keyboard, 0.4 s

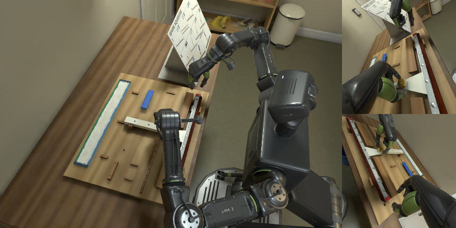R 146 859 817, 0 100 -1, -95 0 -31, 18, tips 15 24 124, 16 70 125, 6 43 74, -10 40 66, -21 39 60. L 22 884 603, -1 100 0, 12 0 -99, 17, tips 16 -24 124, 15 -69 125, 6 -43 68, -10 -41 60, -22 -40 54. Base. Camera 945, 3 79 61, 100 -4 0

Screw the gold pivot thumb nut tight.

R> x1 L> d1 q42 thumb -1 0 0 middle 0 0 3 ring 0 0 1 little 1 1 5
